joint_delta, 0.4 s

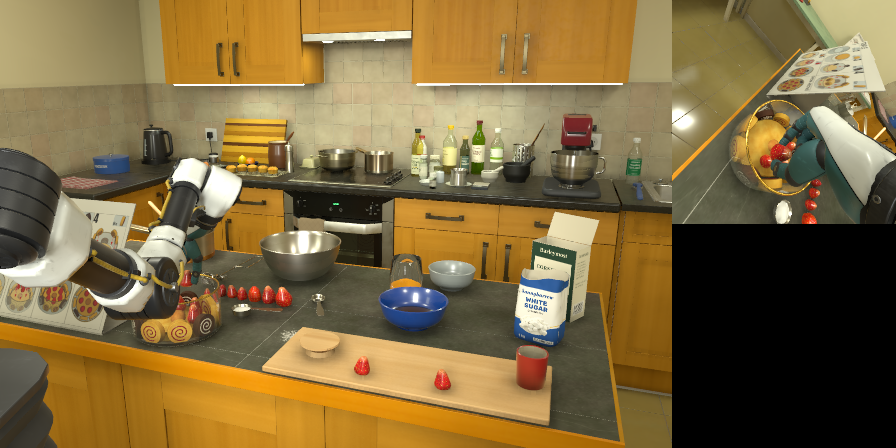R joints 50 5 70 38 -103 -67, 607 -182 137, 10 -5 -99, 24 97 -3, 13, tips 15 26 124, 15 64 125, 7 45 63, -11 42 56, -22 42 51. Torso joints 446. Base. Camera -546 -539 557, 97 3 -25, 3 -100 -1

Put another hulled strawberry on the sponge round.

R529466450499514410487t500508498i501492498m500500500r500500500l500500500 B500500500
